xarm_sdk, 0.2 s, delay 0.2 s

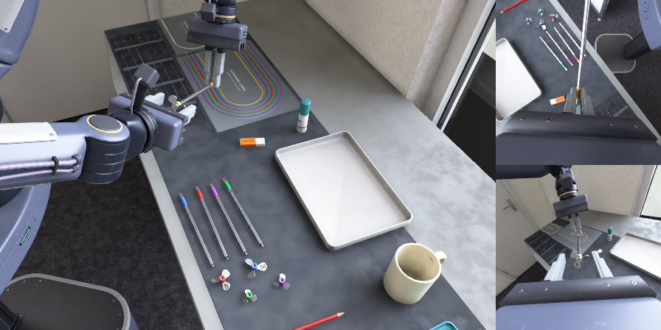R 457 236 287, 10 90 -42, 98 -17 -13, 50. L 476 408 215, -4 -42 -91, -99 10 0, 7. Camera 690 -293 777, -12 65 -75, 98 20 1
right.set_servo_cartesian([456.8, 235.6, 286.7, -162.2, -63.8, 64.1])
right.set_gripper_position(388)
left.set_servo_cartesian([476.2, 407.8, 215.4, -179.8, -25.0, -95.9])
left.set_gripper_position(53)

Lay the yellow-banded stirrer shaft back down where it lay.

right.set_servo_cartesian([456.9, 236.1, 287.2, -130.5, -50.0, 26.7])
left.set_servo_cartesian([476.2, 407.9, 215.6, -179.8, -25.1, -95.9])
left.set_gripper_position(0)
